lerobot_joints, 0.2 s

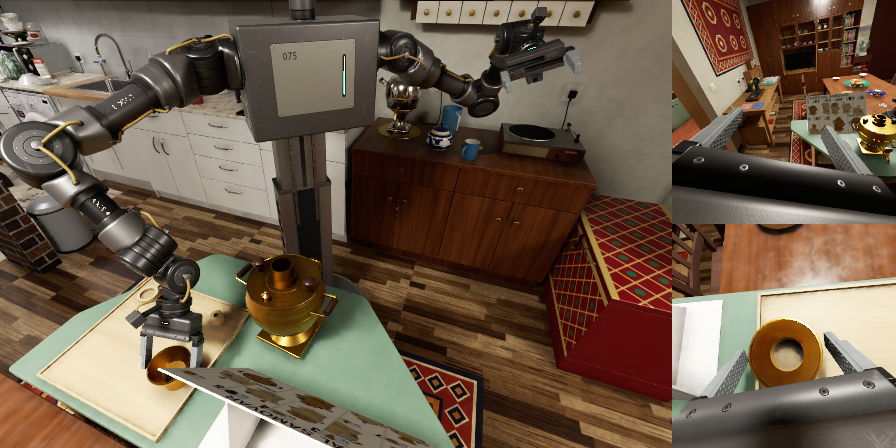R joints 72 56 -124 100 -27 -49 -26, 493 -474 59, 47 -30 -83, -54 -84 -1, 106. L joints 1 62 51 134 -64 10 -105, 445 398 556, 80 -58 -15, -59 -72 -37, 110. Torso joints 876. Base. Camera 956 -260 713, -75 28 -60, 36 93 -1
{"right_j1.pos": 72.3, "right_j2.pos": 56.2, "right_j3.pos": -124.1, "right_j4.pos": 100.5, "right_j5.pos": -27.3, "right_j6.pos": -49.1, "right_j7.pos": -26.2, "right_grip.pos": 96, "left_j1.pos": 0.6, "left_j2.pos": 61.5, "left_j3.pos": 50.7, "left_j4.pos": 134.3, "left_j5.pos": -63.9, "left_j6.pos": 10.3, "left_j7.pos": -105.3, "left_grip.pos": 100, "t1.pos": 876.2, "forward.pos": 0.0, "left.pos": 0.0, "turn_left.pos": 0.0}

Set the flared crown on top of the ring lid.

{"right_j1.pos": 72.3, "right_j2.pos": 56.2, "right_j3.pos": -124.1, "right_j4.pos": 100.5, "right_j5.pos": -27.3, "right_j6.pos": -49.1, "right_j7.pos": -26.2, "right_grip.pos": 60, "left_j1.pos": 0.6, "left_j2.pos": 61.5, "left_j3.pos": 50.7, "left_j4.pos": 134.3, "left_j5.pos": -63.9, "left_j6.pos": 10.2, "left_j7.pos": -105.3, "left_grip.pos": 100, "t1.pos": 876.1, "forward.pos": 0.0, "left.pos": 0.0, "turn_left.pos": 0.0}
